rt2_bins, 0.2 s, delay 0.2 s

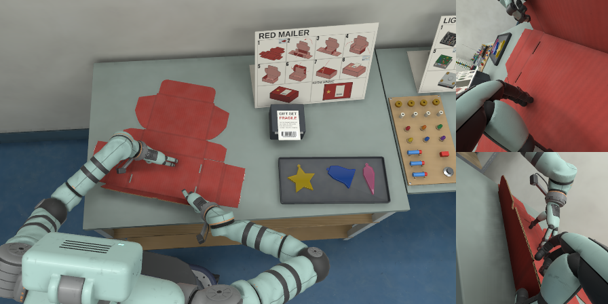R 377 -72 40, 17 22 -96, 59 76 28, 31, tips 13 10 91, 13 69 92, 5 37 62. L 506 74 14, 21 -1 -98, -3 100 -2, 81, tips 13 7 103, 17 -84 105, 3 -90 105. Base. Camera 66 -250 1395, 35 7 -93, 20 -98 1

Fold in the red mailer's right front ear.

0 136 116 131 128 128 144 158 128 128 128 128 128 128 128 128 128 128 128 128 128 128 128 43 128 128 128 128 128 128 128 128 128 128 128 128
